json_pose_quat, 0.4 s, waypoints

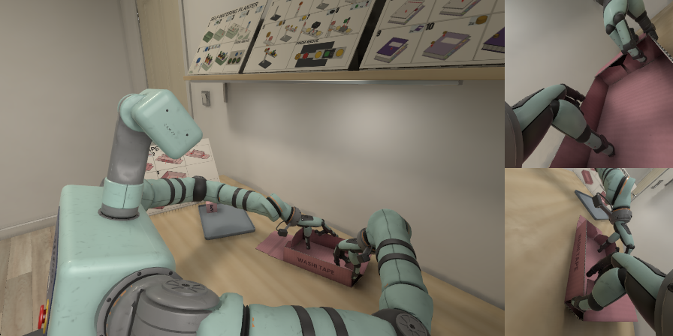R 621 -125 801, -1 -1 -100, 9 100 -1, 28, tips 13 11 105, 13 67 105, 5 36 63. L 680 16 792, 34 -23 -91, -77 49 -41, 59, tips 13 9 104, 12 -89 104, 5 -36 63. Base. Camera 74 -505 1314, 51 79 -32, 84 -55 -2
{"right": {"position": [0.621, -0.125, 0.801], "rotation": [0.003, -0.043, -0.999, 0.003], "gripper": 0.028, "thumb": [0.013, 0.011, 0.105], "index": [0.013, 0.067, 0.105], "middle": [0.005, 0.036, 0.063]}, "left": {"position": [0.680, 0.016, 0.792], "rotation": [0.095, -0.468, 0.859, -0.186], "gripper": 0.059, "thumb": [0.013, 0.009, 0.104], "index": [0.012, -0.089, 0.104], "middle": [0.005, -0.036, 0.063]}, "base": [0.000, 0.000, 0.000]}

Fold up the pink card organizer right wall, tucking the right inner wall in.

{"right": {"position": [0.610, -0.119, 0.800], "rotation": [0.003, -0.084, -0.996, 0.004], "gripper": 0.015, "thumb": [0.013, 0.016, 0.104], "index": [0.013, 0.059, 0.105], "middle": [0.006, 0.036, 0.062]}, "left": {"position": [0.678, 0.012, 0.788], "rotation": [0.085, -0.423, 0.883, -0.185], "thumb": [0.013, 0.011, 0.103], "index": [0.016, -0.084, 0.106]}}
